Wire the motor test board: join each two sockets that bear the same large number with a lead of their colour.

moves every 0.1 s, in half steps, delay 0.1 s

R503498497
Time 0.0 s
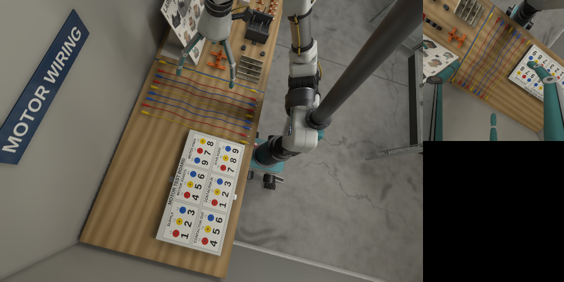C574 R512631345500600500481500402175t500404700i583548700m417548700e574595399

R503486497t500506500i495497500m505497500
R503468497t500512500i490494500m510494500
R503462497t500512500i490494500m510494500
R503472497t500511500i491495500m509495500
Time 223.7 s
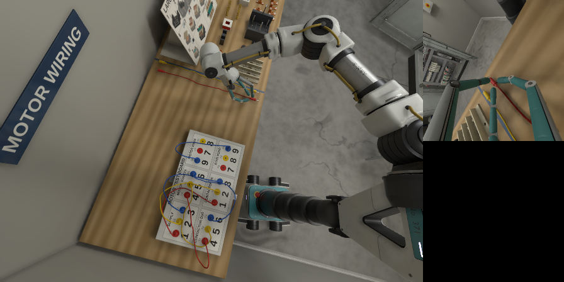C574 R570703360573565480438576517020t500484700i514509699m486508700e598613364

R517516506e491506496
R518520504
R516520502
R515518499
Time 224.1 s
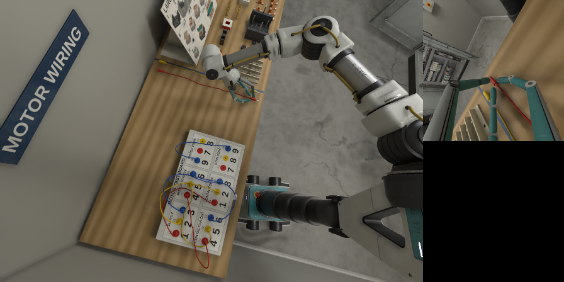C574 R572707361574564480438577517020t500484700i514509699m486508700e598613364

R511514498
hold
hold
Rm500503501
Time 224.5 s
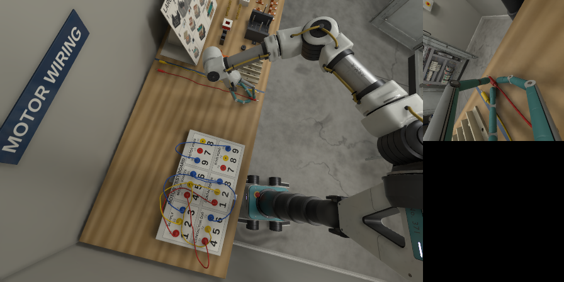C574 R573709362574564480438577516018t500484700i514506699m486506699e598614364

hold
Ri501503502m500504501
Rt500496500i486494497m514494497
Ri478490491m522490491
hold
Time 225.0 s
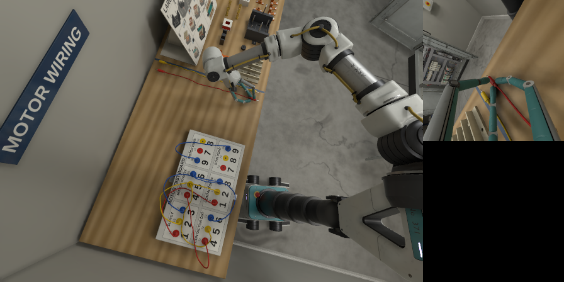C574 R574709362574564480438577517010t500481700i507502698m493502698e598614364

Ri485496493m515496493
Ri486500495m514500495
hold
Ri487501495
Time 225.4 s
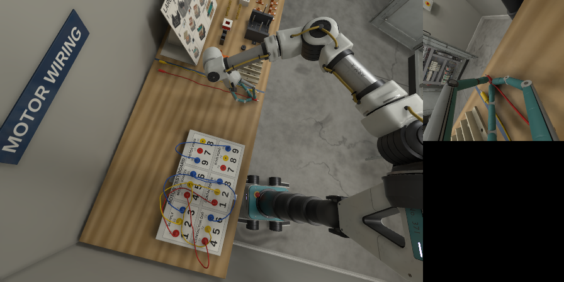C574 R574709362574564480438577517010t500480700i507500696m493500696e598614364

Ri487500495
hold
hold
R501484496
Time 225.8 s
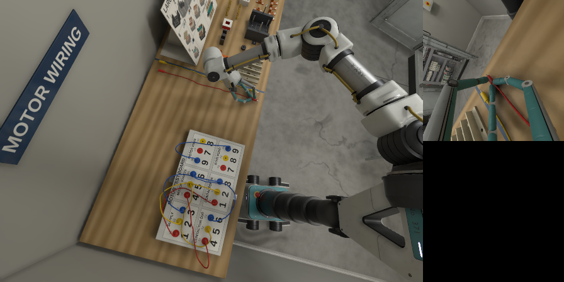C574 R574709362574564480438577517010t500480700i508501696m493501696e598614364

R499466494502498500500
R496438491502498502500
R491412484501496504500
R484386470503490515500
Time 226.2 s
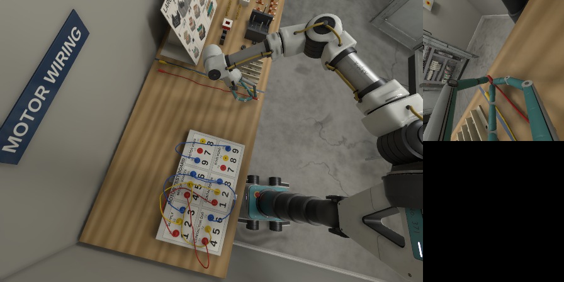C574 R572701361574565482437576516010t500480700i508501696m493501696e601610366

R473372455505480526500
R464374441505470540500
R460386432506462548500
R455406425502458556500
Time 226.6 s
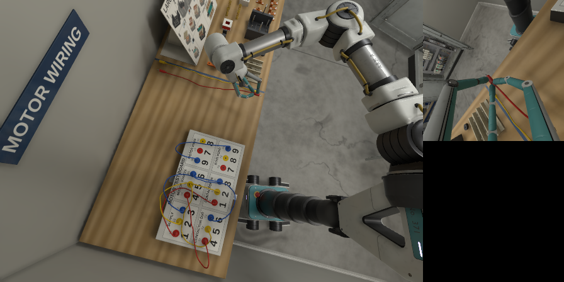C574 R564679352557582497418557505010t500480700i507501696m493501696e611602370

R454420422499456559500
R452434422495456560500
R450444419491456559500
R446454418485456560500
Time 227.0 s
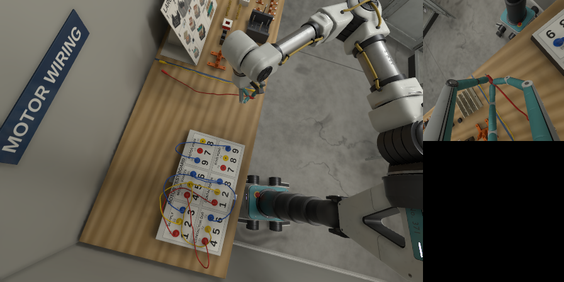C574 R555670341528596506406529484010t500480700i507501696m493501696e619599372

R444462418481454559500
R442468420477454558500
R442474421473454556500
R440480421469454555500
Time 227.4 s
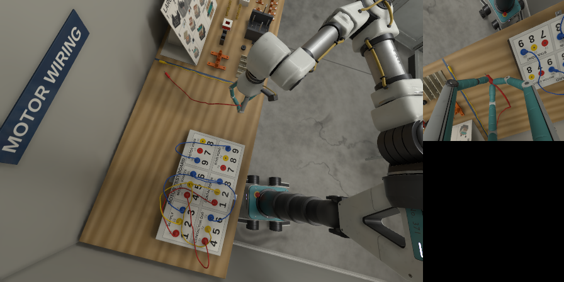C574 R542665326493600497410493456010t500480700i507501696m493501696e627598373

R439484423466454554500
R439488423462456551500
R435490422461456549500
R428496418457458544500
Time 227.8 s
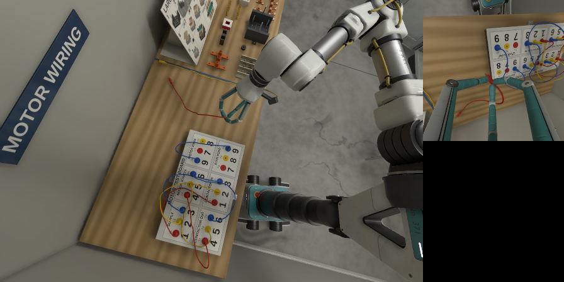C574 R529662312468590471432457440010t500480700i507501696m493500696e634598373

R421504413459460538500
R418526410465468529500e443510498
R423552413475476521500e424512493
R448586437485486513500
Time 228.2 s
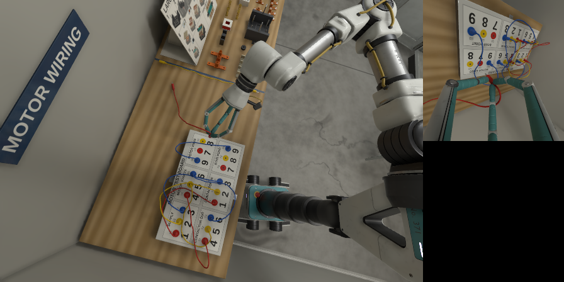C574 R513667294461574445457432440010t500480700i507501696m493500696e626600373

R477606466
R498602489
R505584497
R504558499
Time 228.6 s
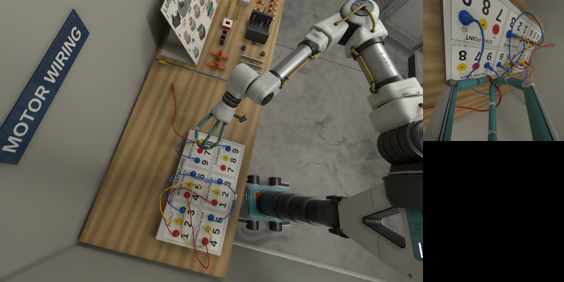C574 R511684291461572443459430441010t500480700i507501696m493500696e619604371

R502540498
R503520497
R502508498
hold
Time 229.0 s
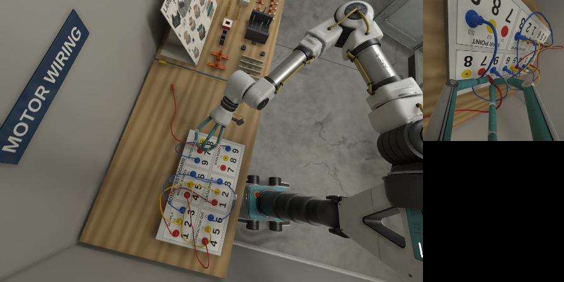C574 R511688291461572443459430441010t500480700i507501696m493500696e618605371

hold
R503498497
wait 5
R501498496
hold
hold
R503498497
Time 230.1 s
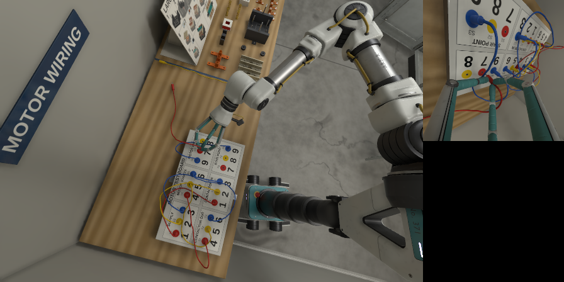C574 R511688291461572443459430441010t500480700i507501696m493500696e618605371

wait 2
R504502499506500501500
R504506499512500503500
R505510497
R503510497
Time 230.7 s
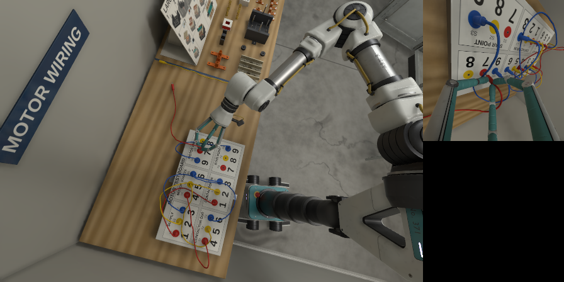C574 R512689292460574446460433438010t500480700i507501696m493500696e618606371

R503510497
R502508498502500502500
R505506497
R505504497
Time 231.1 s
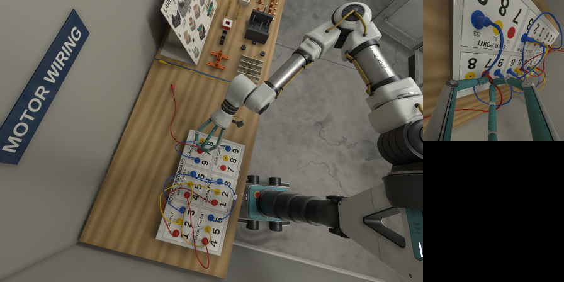C574 R512691292459574447460433437010t500480700i507501696m493501696e618606371

hold
hold
hold
R504508499503504495500
R506518499507506489500
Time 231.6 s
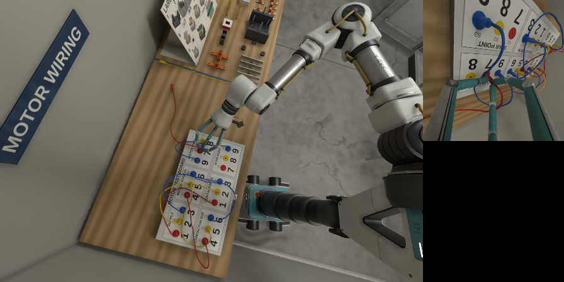C574 R512692292459574447460433437010t500480700i508501696m494501696e618606371

R510532500507508485500
R512540503507508487500
R516546503507506489500
R518544504i487492495m515492494
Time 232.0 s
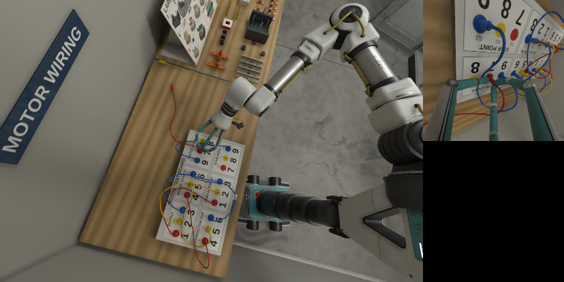C574 R513695293462578451454438437014t500480700i507508697m492508697e616607370

R516540503i487491495m515490495
R510534500501500494500m512490496
R501514494
R494494489
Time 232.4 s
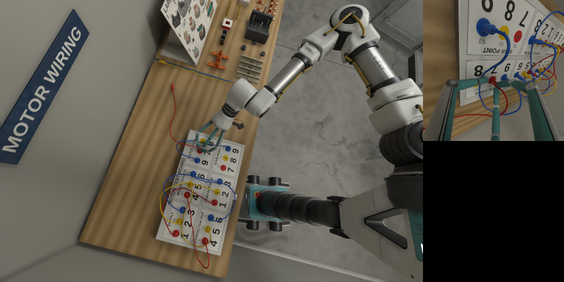C574 R514696293461578451453438437021t500480700i506513697m491514697e616607371

R489486485
R490484488
hold
R499492494i487497496m511497497
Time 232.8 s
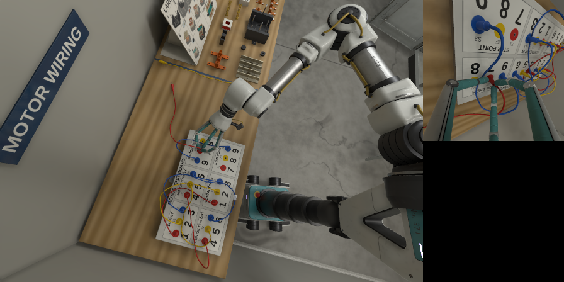C574 R512694292463580452452440437011t500480700i507503696m492504697e614607370

Ri487499496
Rm510497497
hold
Rt500503500i508506503m493506503
Ri510507504m492507503
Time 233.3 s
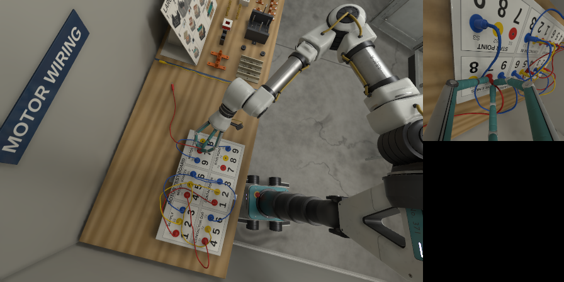C574 R512694292464580452451440436011t500481700i507503697m491503697e614607370

Rt500503500i511508504m491508503
R502498498i504502501m497502501
R506494501i499499500m501499500
R510484508i498498499
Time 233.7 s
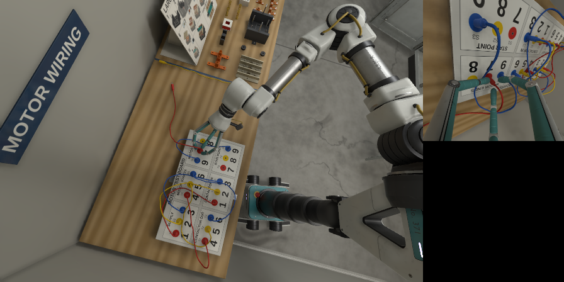C574 R512694292463580452452440436023t500484700i516510700m484510700e614607370

R515470514
R523446526
R525422534502500498500
R516398547510494494500
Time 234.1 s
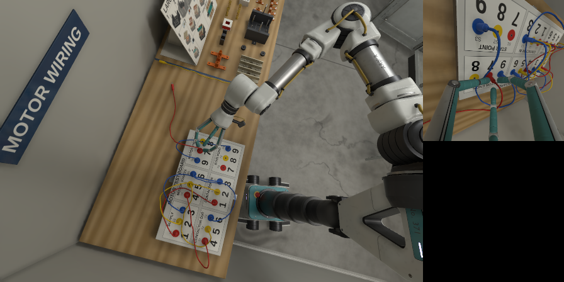C574 R514688295463580452452440436020t500484700i514508699m486508700e620604372

R502392556520486486500e498466502
R474416570533476479500e443468489
R452450579547470472500
R441482583558464468500
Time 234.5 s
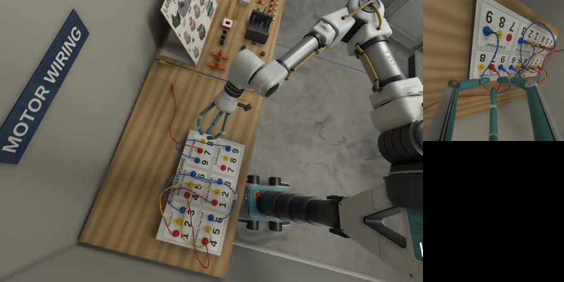C574 R513673309477590463454456423020t500484700i515508699m486508700e614599371

R437496580564462469500
R440504577568462472500
R440510575569462476500e375482435
R443516573572462481500
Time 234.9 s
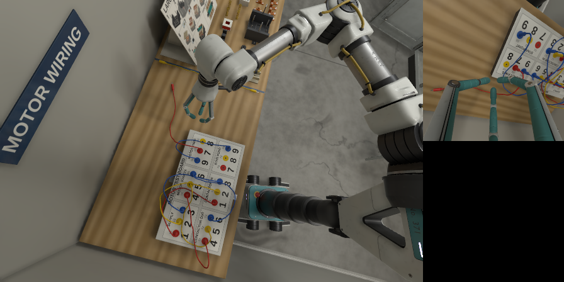C574 R504674325499600496470496405020t500484700i515508699m486508700e591596361

R443522573573462485500
R447528572574462490500
R447532572573462494500
R449540573574462498500
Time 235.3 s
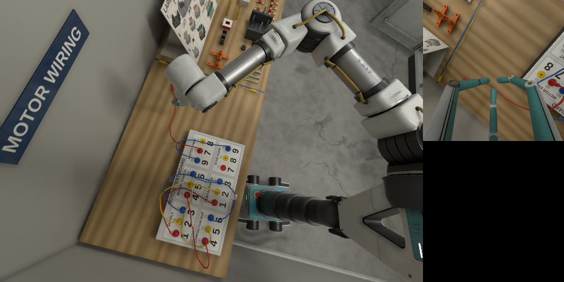C574 R496677339504595532490532406020t500484700i515508699m486508700e576596351

R451550573573462502500e458530460
R452568577566464506500
R453582576556468508500
R461596563538478506500
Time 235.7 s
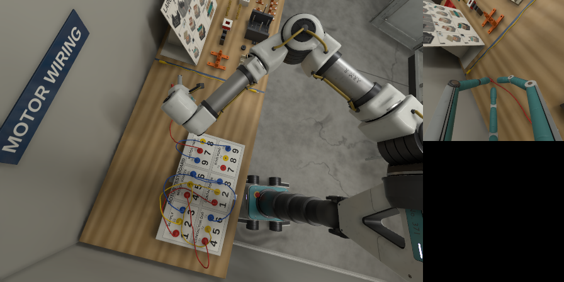C574 R486685354493574567508567426020t500484700i515508699m486508700e569602345

R474598543521486505500
R487580522
R496558507
R502530500
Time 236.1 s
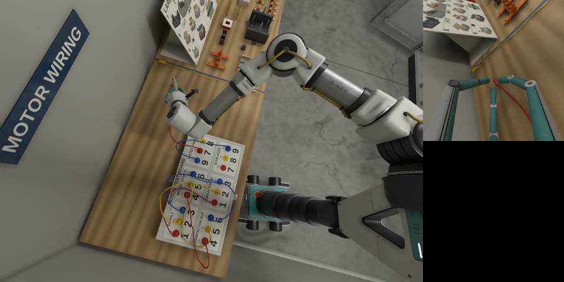C574 R481700363486564575512577437020t500484700i515508699m486508700e566611341

hold
R503502497
hold
hold
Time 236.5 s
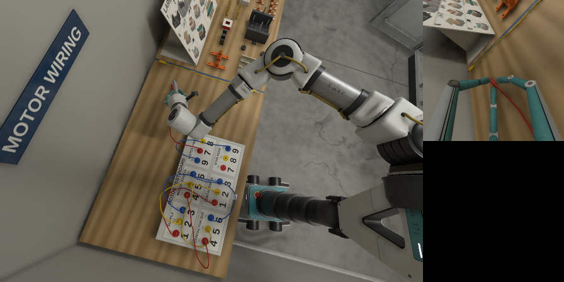C574 R481703363485564575512576437020t500484700i515508699m486508700e566612340

hold
R498500500
R495504503
R490510506502500500500
R488516510e489512483
R487520512e486514480
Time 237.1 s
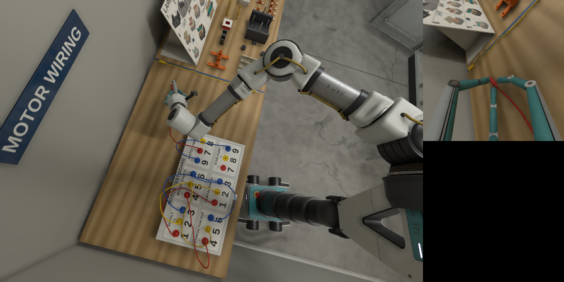C574 R480705364485564575512577437020t500484700i515508699m486508700e565614339

R489522512
R492520508
R497514505
R502508502
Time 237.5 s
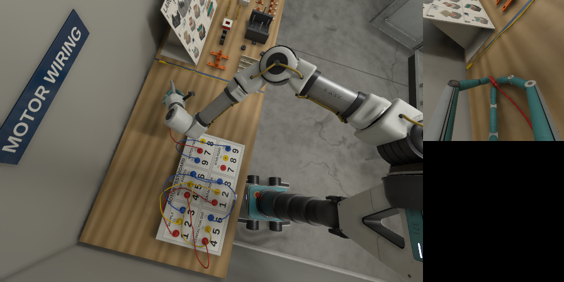C574 R478709366485564576512577437019t500484700i515507699m486507699e564616337

Ri499502501
Rm499503501
Ri500504501m499504501
Ri500505501m499505501
Rt500496500i487495497m513495497
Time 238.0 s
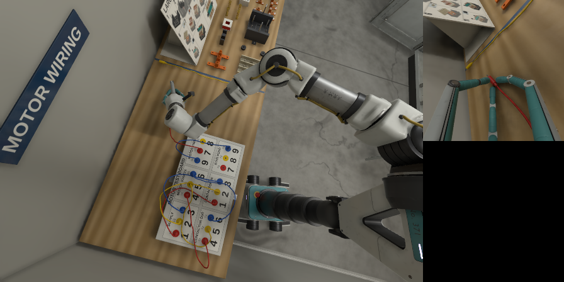C574 R477709366485564576512577437017t500484700i513505699m487505699e564616336

Ri477491491m522490491
Ri481491492m519491492
Ri485498494m515497494
R503494497i487501496m515501495
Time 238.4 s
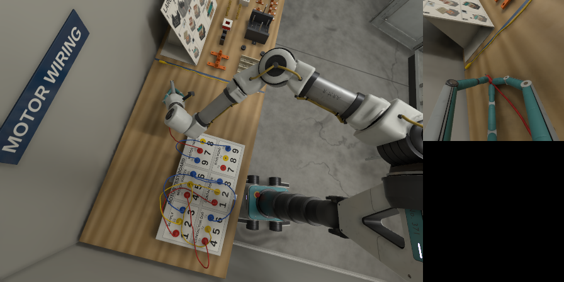C574 R478710366485564575512577437010t500480700i507499697m493499697e564616337

hold
hold
hold
hold
